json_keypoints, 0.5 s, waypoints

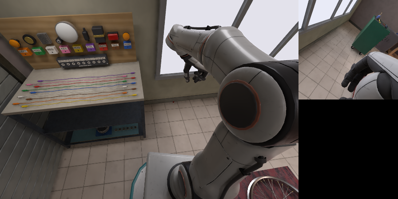R 566 -43 986, -1 -2 -100, 23 -97 2, 23, tips 21 44 177, 33 89 178, 9 89 178, -14 57 94, -30 56 85. Base. Head 5 52. Camera 17 163 1466, 61 5 -79, 9 -100 0
{"arm": {"points": [566.3, -40.0, 1106.4, 560.6, -21.9, 985.9, 570.5, -64.1, 986.9], "thumb": [21.4, 44.1, 177.0], "index": [33.4, 88.9, 177.7], "middle": [9.1, 88.7, 177.9], "ring": [-14.0, 56.7, 94.1], "little": [-30.5, 55.6, 84.6]}, "base": [0.0, 0.0, 0.000], "head": [0.086, 0.906]}

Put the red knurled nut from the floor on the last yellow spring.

{"arm": {"points": [565.4, -39.5, 1106.7, 559.8, -21.4, 986.3, 569.8, -63.6, 987.3], "thumb": [21.1, 43.6, 177.0], "index": [33.6, 89.0, 178.3], "middle": [9.1, 88.8, 178.0], "ring": [-13.9, 57.1, 93.6], "little": [-29.9, 55.7, 84.5]}, "base": [19.5, 2.6, -0.003], "head": [0.085, 0.906]}
